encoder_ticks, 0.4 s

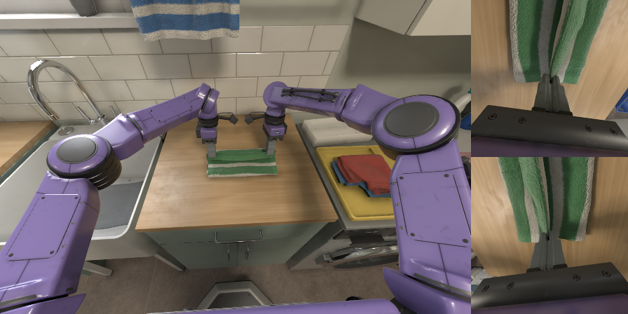R joints 120 15 40 66 -9 -95 142, 581 -162 96, -19 1 -98, 98 8 -19, 4. L joints 100 11 76 56 74 115 -85, 580 62 95, -19 0 -98, -98 0 19, 4. Torso joints 706. Base. Head -3 48. Camera 129 -4 570, 67 -4 -74, -5 -100 0
3414,2217,2498,2799,1940,965,3659,4,3190,2168,2913,2684,2893,3357,1086,4,706,0,0,2048,2013,2594

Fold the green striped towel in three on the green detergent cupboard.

3376,2198,2496,2746,1954,949,3646,0,3170,2139,2902,2626,2896,3359,1055,0,706,0,0,2048,2013,2594
